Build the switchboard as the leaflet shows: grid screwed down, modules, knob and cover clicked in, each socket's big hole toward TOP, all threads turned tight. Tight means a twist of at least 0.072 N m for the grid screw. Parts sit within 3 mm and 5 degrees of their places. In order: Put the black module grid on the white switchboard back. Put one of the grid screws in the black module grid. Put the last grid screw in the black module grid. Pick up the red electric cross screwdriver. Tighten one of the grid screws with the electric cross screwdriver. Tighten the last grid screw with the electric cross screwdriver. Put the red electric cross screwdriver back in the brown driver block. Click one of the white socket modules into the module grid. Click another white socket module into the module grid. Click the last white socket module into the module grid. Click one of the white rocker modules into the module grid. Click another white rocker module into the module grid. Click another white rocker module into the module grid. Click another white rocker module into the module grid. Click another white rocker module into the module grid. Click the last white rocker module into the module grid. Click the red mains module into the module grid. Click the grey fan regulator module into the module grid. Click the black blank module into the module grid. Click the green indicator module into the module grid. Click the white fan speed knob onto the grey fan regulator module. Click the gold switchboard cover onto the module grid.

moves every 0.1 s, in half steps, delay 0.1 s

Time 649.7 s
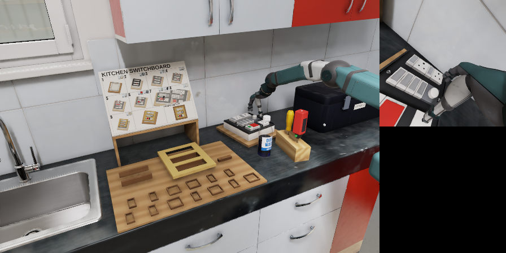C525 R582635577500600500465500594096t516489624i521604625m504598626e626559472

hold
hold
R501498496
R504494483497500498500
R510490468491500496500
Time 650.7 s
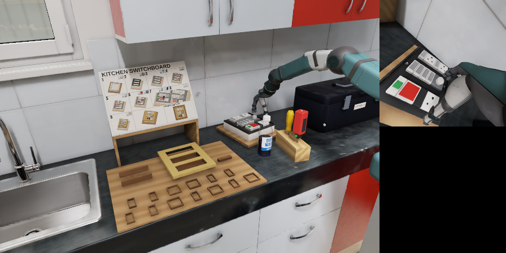C525 R586632564504599489464512593096t515488623i521606624m504606625e627546468

R501514496
R501520498
R500524500
R500526500
R501532498
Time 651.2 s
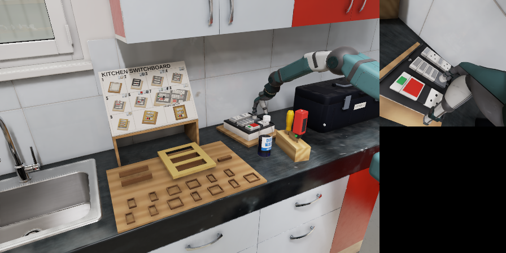C525 R586635563505599488464513593096t515488623i521606624m504605625e627547468

R499530497m500502501
hold
Rm499504501
Rm499505501
hold
Rm499506501
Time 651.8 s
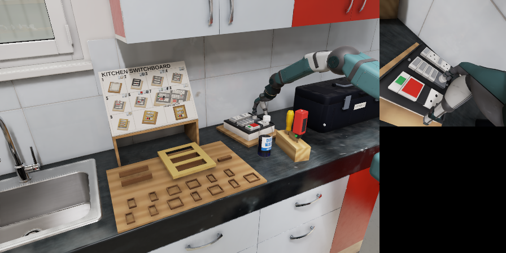C525 R586636564504600491464510593096t515488623i521606624m505603624e627546468

Rm499507502
Rm499508502
Rm498508501
Rm498509500
hold
Rm498510500
Rm498511499
hold
Rm498511499
Rm498512499
hold
Rm498513498
hold
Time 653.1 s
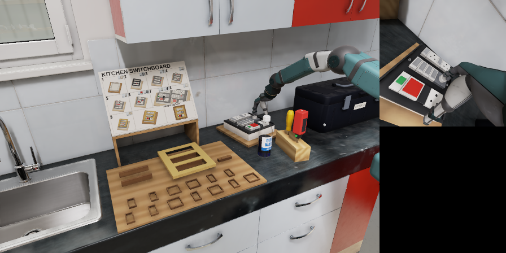C525 R586636563504600491464509593096t515488623i521606624m504604626e627546468

hold
Rm498514498
R498528499
hold
Rm498514498
Rm497515498
hold
Rm497515497
hold
Rm498515497
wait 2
Rm498512498
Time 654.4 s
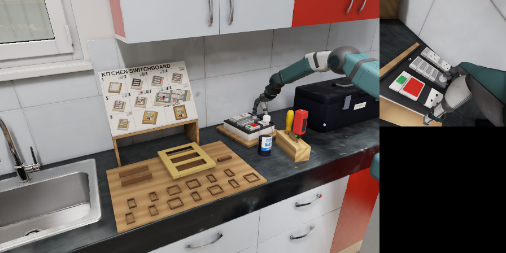C525 R586636563504600491464509593096t515488623i521606624m504609624e627546468

hold
Rm499510499
hold
Rm499508500
Rm499507500
Rm500497501
Ri501501500m501491501
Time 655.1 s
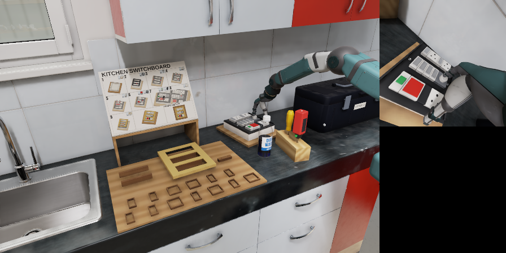C525 R586637563504599491464510593096t515487623i520605624m503618624e627546468

Rm501490501
Ri502501500m502490501
Rm502491501
R501506496m502490501
R501486496i502502499
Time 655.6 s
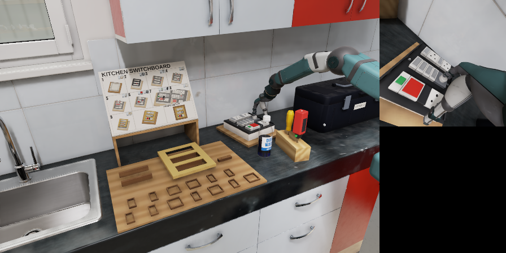C525 R586637564504599490464510593096t515488623i520605625m503611624e627547468

R500462493m502489502
R503436485498500499500m502489502
R509422472502500501500i499500500m500500501
R515420457506500502500m499504500
R519420445508500503500m499505499
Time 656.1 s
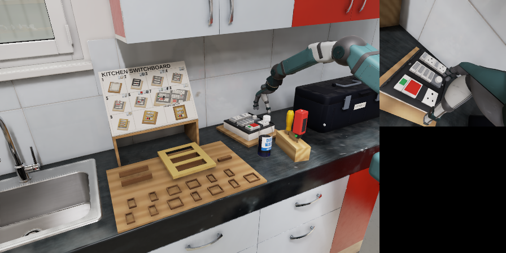C525 R588623559504599489464511593096t515488623i522606624m505602626e629538464

R518418439509498504500
R518422442508498503500
R517428446508500503500m500501500
R516440455506500502500
R511456466504500501500
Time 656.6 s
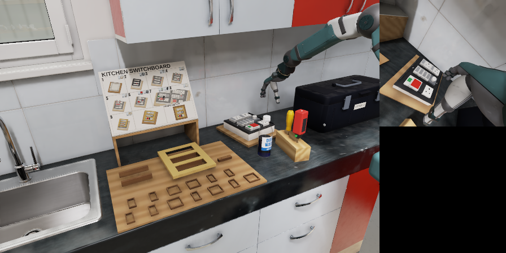C525 R592603545500600499464501593096t515488623i521606624m504606625e635515447

R505476482502500501500
R501490496500500500500
R500498500
hold
hold
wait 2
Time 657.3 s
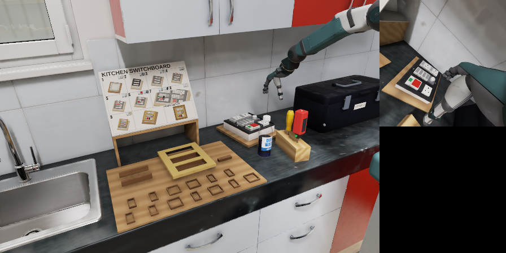C525 R593598542500600500463500593096t515488623i521606624m504607625e637510441

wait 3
B502500500
B508500500
B517500500
B527500500
B535500499
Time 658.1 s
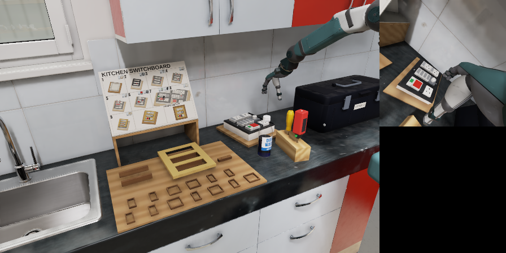C525 R591598541500600500463500593096t515488623i521606624m504607625e634510440

B543500499
B551500498
B557500498
B563500498
B567500498
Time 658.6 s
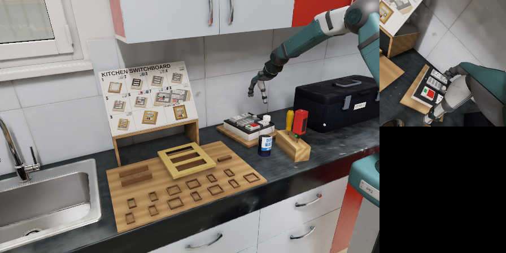C525 R570599531500600500464500593096t515488623i521606624m504607625e613510430

B570500498
B571500498
B572500498
B572500498
B570500498
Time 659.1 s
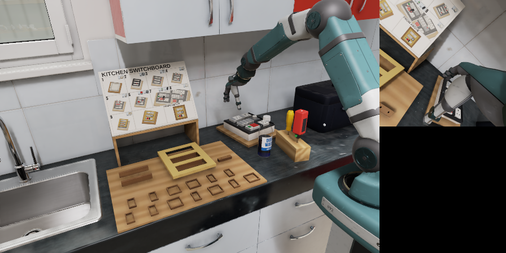C525 R537599516500600500464500593096t515488623i521606624m504607625e580510415

B567500498
B562500498
B557500498
B551500499
B543500499
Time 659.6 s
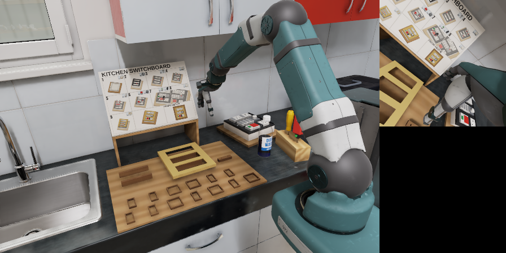C525 R507599502500600500465500594096t515488623i521606624m504607625e549510401

B535500499
B526500499
B517500500
B508500500
hold
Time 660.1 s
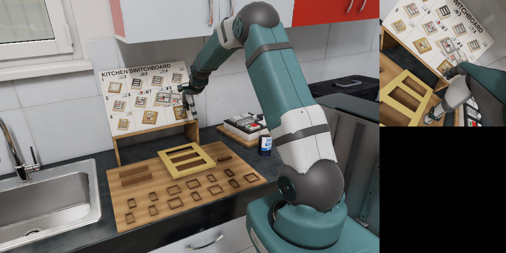C525 R491599496500600500465500594096t515488623i521606624m504607625e533510395

hold
hold
hold
hold
hold
